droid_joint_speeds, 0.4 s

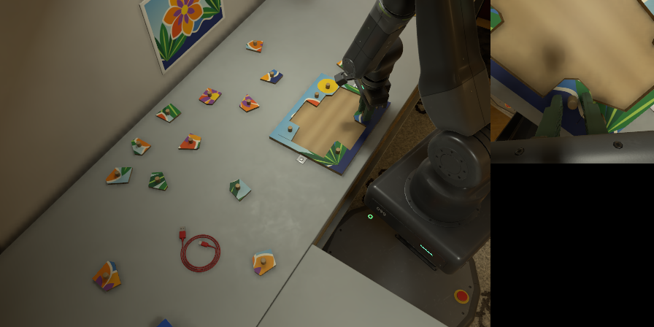R joints 95 41 121 1 17 -68, -30 -303 27, 1 -1 -100, -47 -88 0, 24. Torso joints 467. Base. Camera 653 114 937, -30 -47 -83, -77 63 -8

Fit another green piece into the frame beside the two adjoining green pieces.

[-0.02, -0.17, 0.00, -0.01, 0.17, 0.04, 0.78, 0.000, 0.000, 0.000, 0.000]
